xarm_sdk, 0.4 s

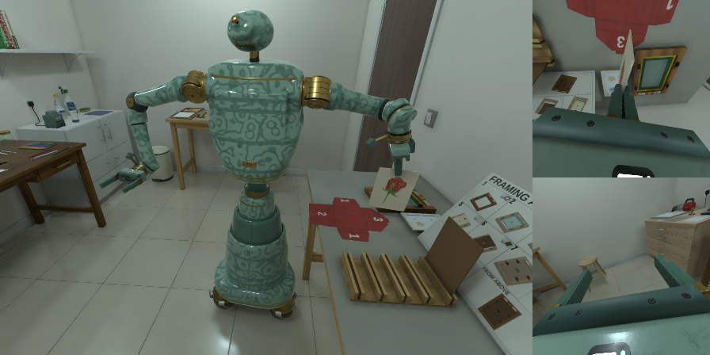R 283 -541 70, 99 -14 -7, -14 -99 -1, 110. L 207 542 219, -14 25 -96, -98 7 16, 2. Base. Camera 1053 225 573, -88 -15 -45, -18 98 2
right.set_servo_cartesian([282.6, -541.3, 70.1, -169.8, -85.9, -18.4])
right.set_gripper_position(850)
left.set_servo_cartesian([206.7, 542.4, 219.1, 170.6, 13.6, -96.6])
left.set_gripper_position(12)
base.move(0.0, 0.0, 0.0)

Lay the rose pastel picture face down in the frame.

right.set_servo_cartesian([282.8, -541.2, 70.0, -169.8, -85.9, -18.4])
left.set_servo_cartesian([132.9, 576.2, 216.3, 167.4, 13.8, -57.9])
left.set_gripper_position(0)
